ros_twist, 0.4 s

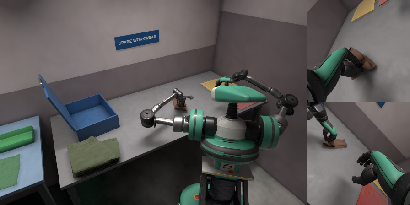R 552 37 203, 12 17 -98, 57 79 21, 48, tips 15 15 125, 21 79 126, 4 78 126, -13 79 121, -27 81 109. L 505 324 42, 5 3 -100, -98 18 -4, 0, tips 15 -37 125, 22 -51 126, 5 -51 125, -12 -47 121, -28 -49 109. Base. Camera -898 207 1003, 81 21 -55, 22 -97 -4

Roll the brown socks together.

right_twist: {linear: {x: 0.000, y: 0.000, z: 0.000}, angular: {x: 0.00, y: 0.00, z: 0.00}}
right_gripper: {position: 0.048}
right_thumb: {thumb_x: 0.000, thumb_y: 0.000, thumb_z: 0.000}
right_index: {index_x: 0.000, index_y: 0.000, index_z: 0.000}
right_middle: {middle_x: 0.000, middle_y: 0.000, middle_z: 0.000}
right_ring: {ring_x: 0.000, ring_y: 0.000, ring_z: 0.000}
right_little: {little_x: 0.000, little_y: 0.000, little_z: 0.000}
left_twist: {linear: {x: 0.024, y: 0.002, z: 0.029}, angular: {x: 0.03, y: 0.27, z: 0.16}}
left_gripper: {position: 0.000}
left_thumb: {thumb_x: 0.000, thumb_y: 0.000, thumb_z: 0.000}
left_index: {index_x: 0.000, index_y: 0.000, index_z: 0.000}
left_middle: {middle_x: 0.000, middle_y: 0.000, middle_z: 0.000}
left_ring: {ring_x: 0.000, ring_y: 0.000, ring_z: 0.000}
left_little: {little_x: 0.000, little_y: 0.000, little_z: 0.000}
cmd_vel: {linear: {x: 0.000, y: 0.000}, angular: {z: 0.000}}
